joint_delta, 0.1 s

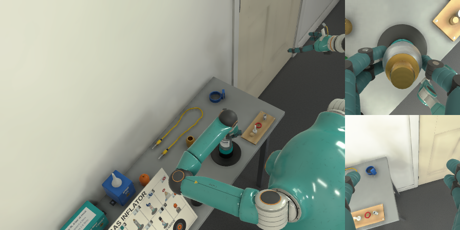R joints -11 63 82 141 -99 89 -55, 328 -484 381, 84 -13 -52, -21 -97 -9, 118, tips 0 -68 146, 12 67 147, -12 67 147. L joints 92 35 -65 113 -111 85 -47, 423 -53 141, 20 -23 -95, -79 -61 -1, 41, tips 0 30 146, 12 -27 147, -12 -28 147. Torso joints 439. Base. Camera -132 773 1637, 44 -42 -80, -78 -61 -11

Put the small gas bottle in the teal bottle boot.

R536532375451493440646484t500509499i500490499m500490499 L502500500500503502498503t500502500i500497500m500497500
